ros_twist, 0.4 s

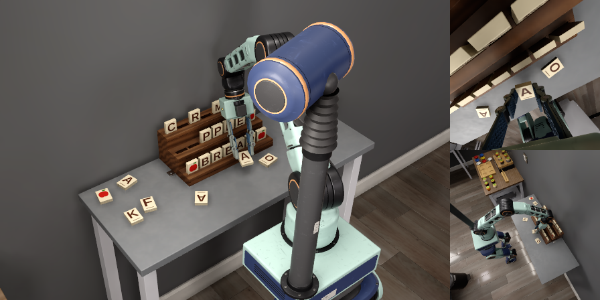R 482 -136 75, -35 7 -94, -29 -96 4, 39. Base. Camera -667 789 1245, 63 -47 -62, -59 -80 0

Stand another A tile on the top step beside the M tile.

twist: {linear: {x: 0.110, y: 0.024, z: 0.141}, angular: {x: -0.44, y: -1.07, z: 0.20}}
gripper: {position: 0.030}
cmd_vel: {linear: {x: 0.000, y: 0.000}, angular: {z: 0.000}}
